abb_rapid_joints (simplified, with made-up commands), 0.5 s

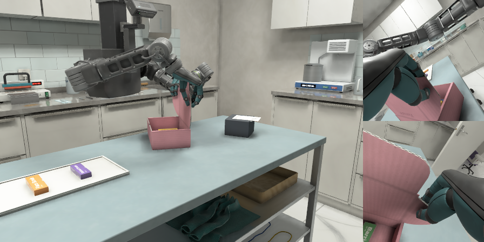R joints 86 55 -67 70 97 -73 -13, 659 -361 183, -6 12 -99, 87 49 0, 2, tips 15 37 125, 21 52 126, 5 56 126, -12 53 123. L joints 58 7 -45 82 103 -72 -50, 475 -152 171, -17 -54 -82, 24 79 -57, 4, tips 16 -39 121, 21 -55 123, 4 -61 124, -12 -66 122. Torso joints 264. Base. Camera 1095 -1265 356, -45 86 -24, 89 46 -1
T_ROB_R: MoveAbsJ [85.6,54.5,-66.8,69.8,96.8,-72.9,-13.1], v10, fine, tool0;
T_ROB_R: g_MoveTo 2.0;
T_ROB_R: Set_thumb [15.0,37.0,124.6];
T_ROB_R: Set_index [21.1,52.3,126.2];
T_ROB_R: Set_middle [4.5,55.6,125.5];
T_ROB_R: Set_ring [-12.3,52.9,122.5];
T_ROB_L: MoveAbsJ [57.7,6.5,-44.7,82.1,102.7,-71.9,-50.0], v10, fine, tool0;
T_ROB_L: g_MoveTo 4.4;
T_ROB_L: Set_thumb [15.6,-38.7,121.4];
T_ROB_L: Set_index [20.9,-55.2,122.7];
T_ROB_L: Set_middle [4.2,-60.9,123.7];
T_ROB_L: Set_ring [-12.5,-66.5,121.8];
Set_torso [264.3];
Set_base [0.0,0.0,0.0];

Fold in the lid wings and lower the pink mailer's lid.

T_ROB_R: MoveAbsJ [85.5,59.7,-68.7,80.9,87.1,-69.0,9.0], v100, fine, tool0;
T_ROB_R: g_MoveTo 0.2;
T_ROB_R: Set_thumb [20.5,73.8,104.3];
T_ROB_R: Set_index [19.1,28.5,114.7];
T_ROB_R: Set_middle [5.1,42.0,119.6];
T_ROB_R: Set_ring [-11.8,44.5,118.6];
T_ROB_L: MoveAbsJ [53.7,12.9,-49.7,100.9,79.1,-53.2,-21.1], v200, fine, tool0;
T_ROB_L: g_MoveTo 8.2;
T_ROB_L: Set_thumb [15.0,-35.3,122.9];
T_ROB_L: Set_index [21.1,-58.1,124.8];
T_ROB_L: Set_middle [4.2,-61.2,124.2];
T_ROB_L: Set_ring [-12.5,-64.4,120.7];
Set_base [-0.1,-0.1,0.0];
